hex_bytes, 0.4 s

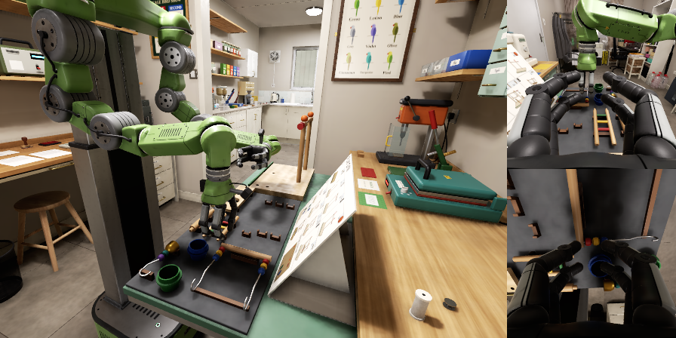R -81 359 533, 1 100 -1, -39 0 -92, 27, tips 18 -21 147, 18 21 146, -18 21 146, -18 -21 146. L -14 230 746, -37 0 -93, -93 0 37, 30, tips 19 23 147, 18 -23 147, -18 -23 147, -18 23 146. Base. Camera 462, 1 33 94, 100 -3 0

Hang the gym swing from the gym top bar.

83E7E981D7FD7EC800C948008008008008008008008008008008008007DD7BA7E78008037EAC2380080080080080080080080080080080080096F847873
